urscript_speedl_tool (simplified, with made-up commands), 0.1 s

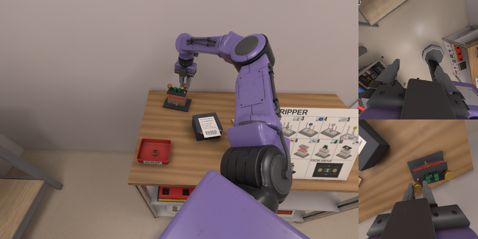R 30 520 680, 0 100 0, -93 0 38, 24. L -544 161 -180, 0 100 0, 64 0 77, 94. Base. Head -50 49. Camera 670, 0 76 65, 100 0 0

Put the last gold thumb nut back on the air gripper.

right: speedl(in_tool([-0.004, 0.012, 0.039, 0.00, 0.00, 0.00]), a=5)
right: rq_move(213)
left: speedl(in_tool([0.000, 0.000, 0.000, 0.00, 0.00, 0.00]), a=5)
left: rq_move(0)
set_base([0.000, 0.000, 0.00])
set_head([0.00, 0.00])
